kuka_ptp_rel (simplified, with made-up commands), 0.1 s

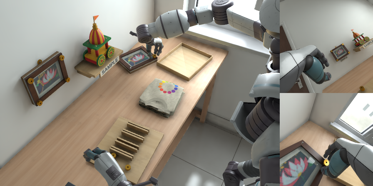R joints 100 41 -100 72 60 -97 136, 797 -425 55, -1 -1 -100, -19 -98 1, 36, tips 22 31 153, 34 87 154, 9 88 154. L joints 122 112 -130 129 -81 -20 151, 534 472 247, 75 -16 -64, -63 13 -77, 24, tips 21 -35 153, 30 -80 155, 6 -80 155. Torso joints 490. Base. Camera 115 820 1112, 38 -60 -71, -85 -53 -1

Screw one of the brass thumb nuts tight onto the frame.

R: PTP_REL {A1 0.53, A2 2.65, A3 -1.31, A4 3.94, A5 -3.83, A6 5.89, A7 -7.48}
R: GRIP(35.9)
L: PTP_REL {A1 -0.02, A2 -0.10, A3 -0.15, A4 -0.08, A5 0.01, A6 -0.10, A7 -0.03}
L: GRIP(24.3)
